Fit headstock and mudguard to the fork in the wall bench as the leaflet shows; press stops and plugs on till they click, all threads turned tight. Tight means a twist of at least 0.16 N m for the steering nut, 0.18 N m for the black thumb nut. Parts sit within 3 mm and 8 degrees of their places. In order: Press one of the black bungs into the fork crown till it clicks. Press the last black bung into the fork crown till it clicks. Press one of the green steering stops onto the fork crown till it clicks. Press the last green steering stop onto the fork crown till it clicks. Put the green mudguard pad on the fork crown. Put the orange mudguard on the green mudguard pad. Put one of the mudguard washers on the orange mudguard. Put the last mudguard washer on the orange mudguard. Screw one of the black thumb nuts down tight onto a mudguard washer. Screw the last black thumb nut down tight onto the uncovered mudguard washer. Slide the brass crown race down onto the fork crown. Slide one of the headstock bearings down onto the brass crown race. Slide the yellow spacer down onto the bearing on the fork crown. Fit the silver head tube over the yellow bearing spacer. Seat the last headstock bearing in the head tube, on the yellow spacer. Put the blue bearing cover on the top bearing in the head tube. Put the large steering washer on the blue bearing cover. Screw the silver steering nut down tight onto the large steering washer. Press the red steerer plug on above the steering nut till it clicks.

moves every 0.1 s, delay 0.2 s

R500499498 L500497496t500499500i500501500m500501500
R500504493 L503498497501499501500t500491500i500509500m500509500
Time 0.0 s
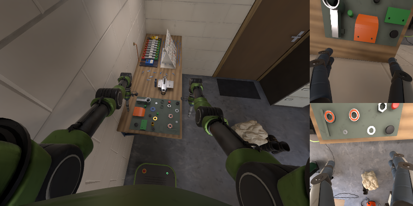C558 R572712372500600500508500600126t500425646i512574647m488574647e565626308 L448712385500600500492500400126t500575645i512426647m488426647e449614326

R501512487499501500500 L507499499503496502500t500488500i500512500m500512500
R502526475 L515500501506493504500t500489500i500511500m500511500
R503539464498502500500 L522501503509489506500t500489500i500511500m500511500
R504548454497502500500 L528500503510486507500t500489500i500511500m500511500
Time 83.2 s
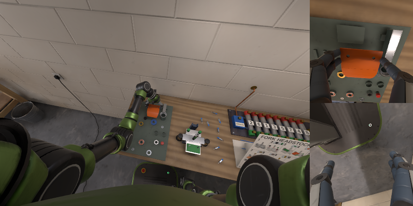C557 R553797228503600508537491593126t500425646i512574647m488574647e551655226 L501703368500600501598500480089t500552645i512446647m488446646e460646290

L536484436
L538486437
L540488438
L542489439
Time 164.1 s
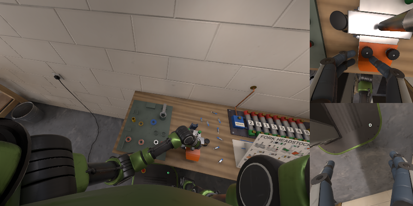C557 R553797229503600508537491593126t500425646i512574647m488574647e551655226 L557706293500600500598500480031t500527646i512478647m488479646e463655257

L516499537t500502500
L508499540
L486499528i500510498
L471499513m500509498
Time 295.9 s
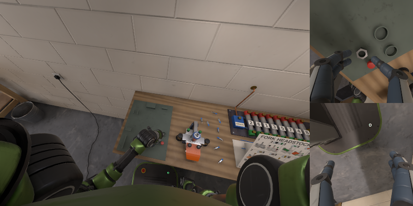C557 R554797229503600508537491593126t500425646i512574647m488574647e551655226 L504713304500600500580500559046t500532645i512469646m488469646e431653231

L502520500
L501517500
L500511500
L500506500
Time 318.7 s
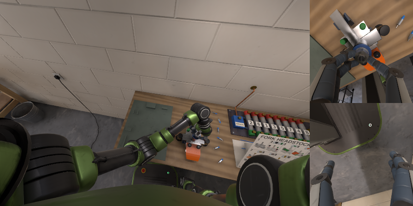C557 R553797229503600508537491593126t500425646i512574647m488574647e551655226 L571689308499600500562501421019t500521644i512481647m488489645e488643275

L505499503500478499500t500501500i500499500m500499500
L504499503500463499500t500503500i500498500m500498500
L504499502500450499500t500503500i500496500m500497500
L502499502501443499500t500506500i500492500m500492500
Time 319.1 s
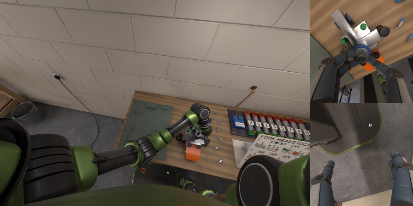C557 R554797229503600508537491593126t500425646i512574647m488574647e552655226 L571689308500600500565500424021t500522644i512480647m488487645e488644275

L501499501501440499500t500508501i500493500m500488500
L500500500500442499500t500508501m500488500
L500499499500457499500t500503501
Lt500498501m500497501
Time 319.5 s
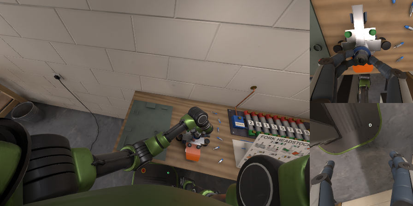C557 R553797228503600508537491593126t500425646i512574647m488574647e551655226 L572689309499600500596501471035t500528644i512473647m488479646e482648270

Lt500497500
hold
Lm500501500
Lm500501500
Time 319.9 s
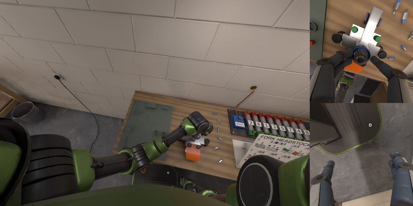C557 R553797229503600508537491593126t500425646i512574647m488574647e551655226 L572689309500600500600500507043t500531646i512472647m488470646e480649267

Lt500496500i500505500m500505500
Lt500495500i500506500
Lm500505500
Lt500495500i500506500m500505500
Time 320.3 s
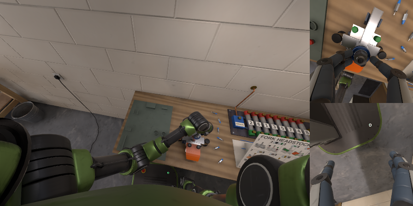C557 R553797228503600508537491593126t500425646i512574647m488574647e551655226 L572689309500600500600500508037t500528645i512473647m488473647e480649267

Lt500496500i500506500m500505500
Lt500496500i500503500m500501500
Lt500496500i500500499
Lt500496498i500505498m500505498
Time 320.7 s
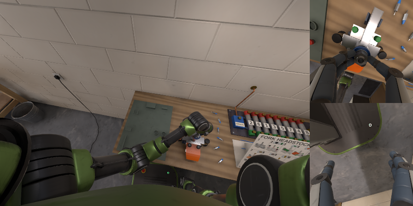C557 R553797228503600508537491593126t500425646i512574647m488574647e551655226 L572689309500600500600500508027t500522645i512478647m488477647e480649267

Lt500487495i500513496m500513496
Lt500480491i500520493m500519493
L499499499500501499500t500479491i500520493m500520493
L499499499500507499500
L499499499500514499500
L500499499500520500500
L500499498500523500500
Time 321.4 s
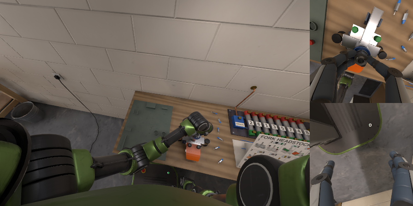C557 R553797228503600508537491593126t500425646i512574647m488574647e551655226 L572689309500600500600500508023t500520644i512480647m488479646e480649267

L499499498500525500500i500515494
L499498497500526500500
L498498497500526500500i500512495
L498498496500525500500
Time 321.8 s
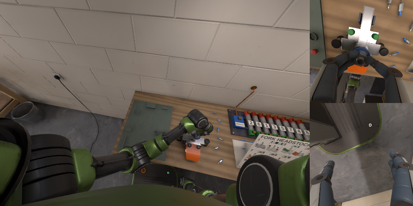C557 R553797228503600508537491593126t500425646i512574647m488574647e551655226 L572689309500600500599500488021t500519644i512484646m488479646e481648268

L498499496500521500500
L498499498500499500500
hold
Li500510497m500519493
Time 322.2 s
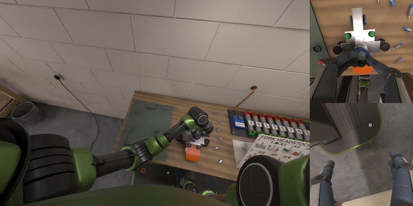C558 R553797228503600508537491593126t500425646i512574647m488574647e551655225 L572689309500600501592500461020t500519644i512485645m488479646e483647270

hold
hold
L498498498t500483493i500508497m500517494
L498497497500500500500t500493497i500503499m500507498
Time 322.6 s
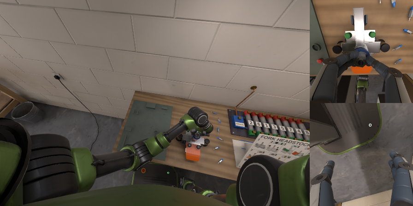C557 R553797228503600508537491593126t500425646i512574647m488574647e551655226 L572689310500600501595500467019t500519644i512486645m488479646e483647270

L498495497t500501500i500499500m500499500
L498491497t500502500i500498500m500498500
L495482497t500503500i500497500m500497500
L488475497t500503500i500496500m500496500
L470478495500499500500t500508500i500489500m500494500
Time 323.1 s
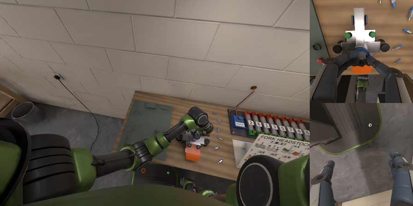C557 R553797228503600508537491593126t500425646i512574647m488574647e551655226 L572688310500600501595500468024t500521644i512484645m488478647e483647270

L451488493t500506501i500489501
L436502491500498500500t500505501
L429513490
L428521490
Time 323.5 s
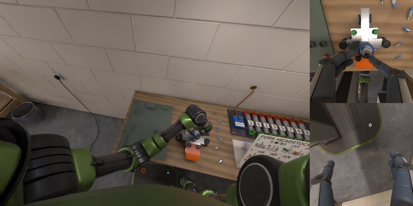C557 R553797228503600508537491593126t500425646i512574647m488574647e551655226 L566682309500600501595500468036t500527645i512476646m488473647e479649269

L430527490499499500500t500501500i500499500
L432532490
L434535490499498501500
L436539490
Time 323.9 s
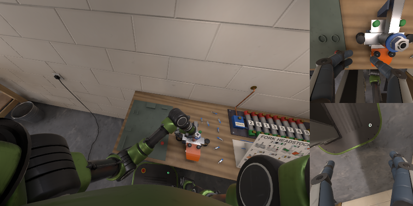C557 R554797228503600508537491593126t500425646i512574647m488574647e551655226 L545687306501600501595499469041t500529645i512472646m488471647e462655260

L439541491
L449541492
L461537494500499500500
L477530496
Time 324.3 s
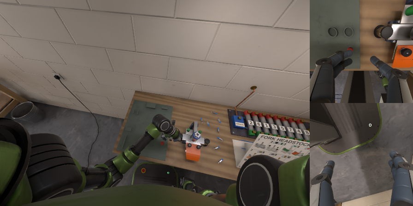C557 R553797228503600508537491593126t500425646i512574647m488574647e551655226 L525698304500600500596500471042t500530645i512472646m488471647e448657249

L488523497
L496515499
L499509500
L500505500
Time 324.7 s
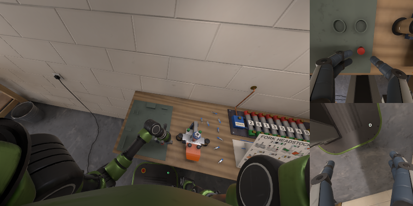C557 R554797229503600508537491593126t500425646i512574647m488574647e552655226 L516709302501600499596499472042t500530645i512472646m488471647e442656242

hold
hold
hold
hold
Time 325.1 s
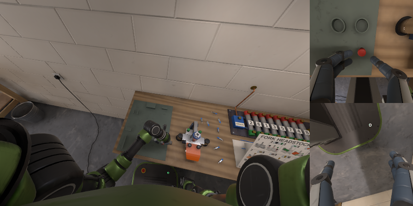C557 R553797228503600508537491593126t500425646i512574647m488574647e551655226 L515711302500600500596499472042t500530645i512472646m488471647e442656242

hold
hold
L500500500
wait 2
L501506501501500500500t500498500i500501500m500502500
L501513501t500491498i500506499m500507499
L501519501501500501500t500496500i500502500m500503500
L501520501t500490497i500508498m500508498
L500516500t500504501i500498501m500498500
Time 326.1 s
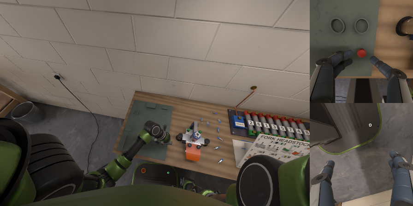C557 R554797229503600508537491593126t500425646i512574647m488574647e551655226 L515713302500600500596500472038t500528645i512473646m488473647e442656242

L500511500
hold
hold
hold
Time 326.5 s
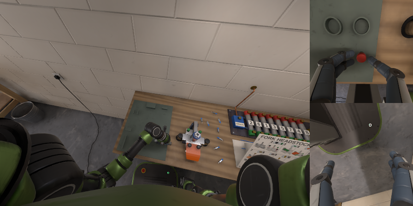C557 R554797228503600508537491593126t500425646i512574647m488574647e551655226 L516718303499600501596501472033t500525645i512475646m488476646e442656243

hold
Lt500495500i500505500m500504501
hold
Li500505500m500504500
Lt500495500i500505500m500506500
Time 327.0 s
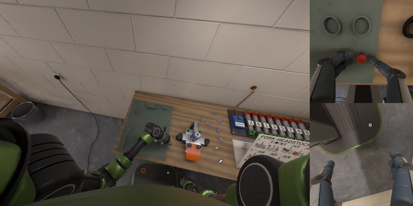C557 R554797229503600508537491593126t500425646i512574647m488574647e551655226 L516719303500600501596501472035t500526645i512475647m488475647e442656243

Lt500495500i500505500m500506500
Lt500495500i500505500
Lt500495500i500505500m500506500
Lt500495500i500505500m500506500
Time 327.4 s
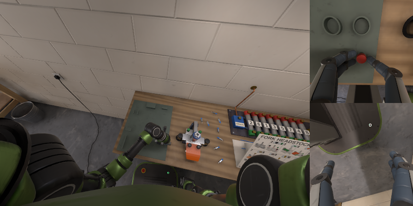C557 R554797229503600508537491593126t500425646i512574647m488574647e551655226 L516719303500600501596501472024t500521645i512480647m488480647e442656243

Lt500501500i500505500m500506500
Lt500501500i500506500m500501500
Lt500495499i500503499m500504499
Lt500487496i500505498m500507497
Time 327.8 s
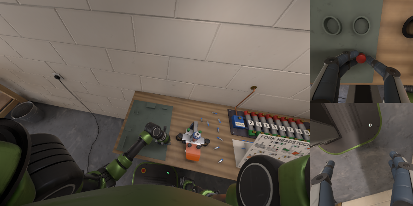C557 R553797229503600508537491593126t500425646i512574647m488574647e551655226 L516719303500600501596501472017t500518646i512485647m488485647e442656243

Lt500482493i500508496m500511495
Lt500487495i500508496m500509496
L500498500
L499493500m500510496
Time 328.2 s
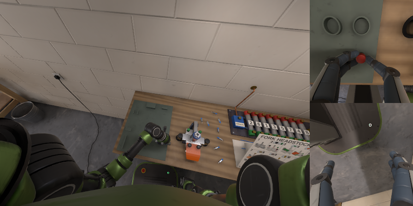C557 R553797229503600508537491593126t500425646i512574647m488574647e551655226 L516719303500600501596501472014t500516645i512486647m488486647e442656243

L504484500
L512474501
L524465502500499500500t500488495i500509496
L537458503500498501500i500510496m500511496
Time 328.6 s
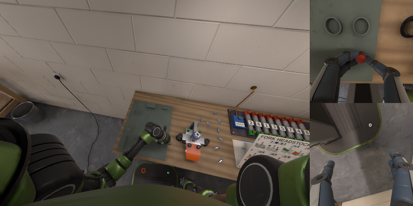C557 R554797229503600508537491593126t500425646i512574647m488574647e551655226 L516716303500600501596501472014t500516645i512486646m488486647e442656243

L548454504t500487495
L555452505500497501500
L558453505500497501500m500512495
L560455505t500487495i500511496
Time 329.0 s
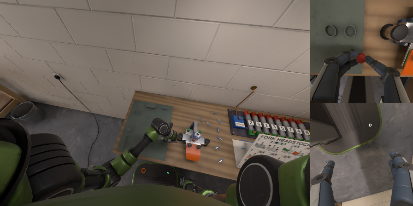C557 R554797229503600508537491593126t500425646i512574647m488574647e552655226 L527704304499600501596501473014t500516645i512486646m488486647e447657248

L561456505500497501500
L562458506t500486494
L564459506500497500500m500513495
L565462506500497500500i500512496
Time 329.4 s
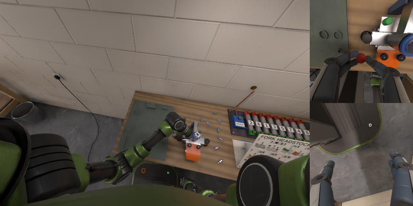C557 R553797228503600508537491593126t500425646i512574647m488574647e551655226 L545690306497600501597503476013t500516645i512486646m488486647e460655258

L561469505t500485494
L553480504501498500500i500512495
L538493503
L522503501501499500500
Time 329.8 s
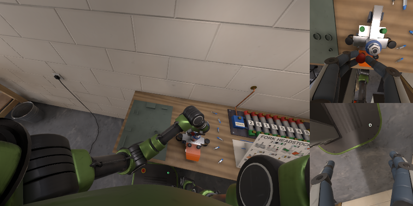C557 R553797228503600508537491593126t500425646i512574647m488574647e551655226 L564680308497600501598503479013t500516645i512486646m488486647e477650267

L509508500
L502508500
L500505500
hold
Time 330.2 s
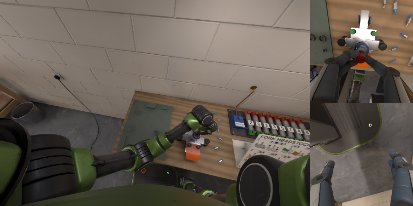C557 R553797228503600508537491593126t500425646i512574647m488574647e551655226 L572680309496600501598504480013t500516645i512486646m488486647e484647270

hold
L499500499
hold
hold
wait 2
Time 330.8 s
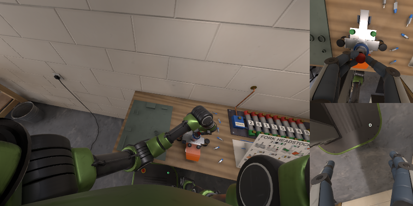C557 R553797228503600508537491593126t500425646i512574647m488574647e551655226 L572681309496600501598504480013t500516645i512486646m488486647e484647270

hold
L498499499
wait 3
L498501499t500483493i500514494m500516493
L498503499499500500500t500479491i500517493m500519492
L498506499t500479490
L498508499i500518492
L499510499
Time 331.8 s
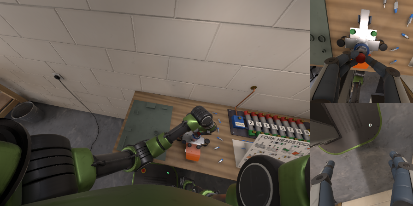C557 R553797228503600508537491593126t500425646i512574647m488574647e551655226 L572682309496600501598504480013t500516645i512486646m488486647e484647270

L499511499
L498514499
L498517499
L498520499
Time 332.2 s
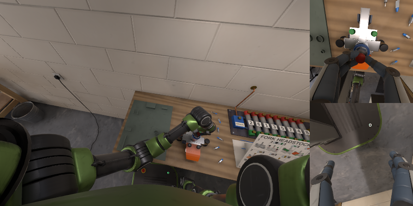C557 R553797228503600508537491593126t500425646i512574647m488574647e551655226 L572684309496600500598504480012t500515644i512486646m488486647e484647270

L498522499
L498520499
L498519499
L498511499
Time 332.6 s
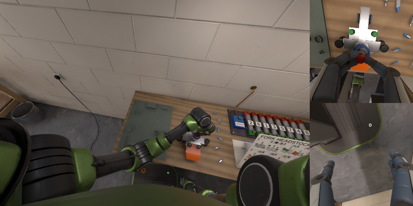C557 R554797229504600508537491593126t500425646i512574647m488574647e552656227 L573686309497600501598503480012t500515644i512486645m488486646e484647270

L498503499
L498501499
hold
hold
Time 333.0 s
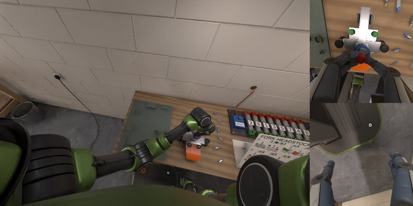C557 R554797229504600508537491593126t500425646i512574647m488574647e552656227 L573686309496600501598504480012t500516644i512486645m488487645e485647271

hold
hold
L498501498t500489496i500509497m500509497
L498500499t500499500i500501500m500501500
L498498499t500501500i500499500m500499500
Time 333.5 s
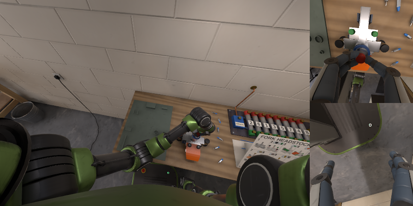C557 R553797228503600508537491593126t500425646i512574647m488574647e551655226 L572685309496600500598504480013t500516644i512486646m488487646e484647270

L499493499t500502500i500497500m500497500
L499482498t500503500i500496500m500496500
L499468498t500508500i500491500m500490500
L498456493t500517500i500483500m500482500
L497450488t500524500i500476500m500476500
